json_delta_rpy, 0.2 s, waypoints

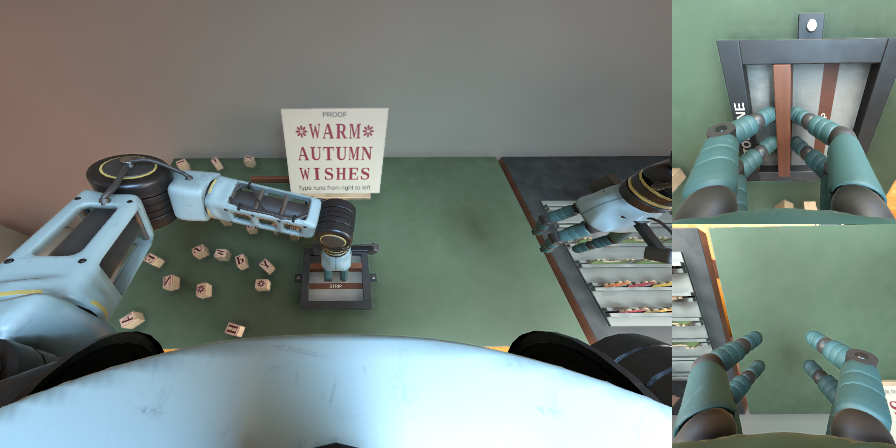R 307 -430 194, 0 0 -100, 0 100 0, 44, tips 19 -30 131, 19 30 131, -19 30 131, -19 -30 131. L 312 -2 23, 0 0 -100, -100 2 0, 11, tips 19 12 131, 19 -15 131, -19 -14 131, -19 14 131. Base. Head 0 60. Camera 119 -1 581, 50 0 -87, 0 -100 0

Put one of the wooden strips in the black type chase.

{"right": {"position": {"x": 0.0, "y": -0.1, "z": 0.0}, "thumb": {"thumb_x": 0.0, "thumb_y": 0.0, "thumb_z": -0.3}, "index": {"index_x": 0.0, "index_y": 0.0, "index_z": -0.3}, "middle": {"middle_x": 0.0, "middle_y": 0.0, "middle_z": -0.3}, "ring": {"ring_x": 0.0, "ring_y": 0.0, "ring_z": -0.3}}, "left": {"position": {"x": 0.0, "y": -0.6, "z": -0.1}, "grip": 0.15, "thumb": {"thumb_x": 0.0, "thumb_y": 4.0, "thumb_z": 0.0}, "index": {"index_x": 0.0, "index_y": -4.0, "index_z": 0.0}, "middle": {"middle_x": 0.0, "middle_y": -4.0, "middle_z": 0.0}, "ring": {"ring_x": 0.0, "ring_y": 4.0, "ring_z": 0.0}}, "base": {"forward": 0.0, "left": -0.1, "turn_left": 0.0}, "head": {"pan": 0.1, "tilt": 0.0}}
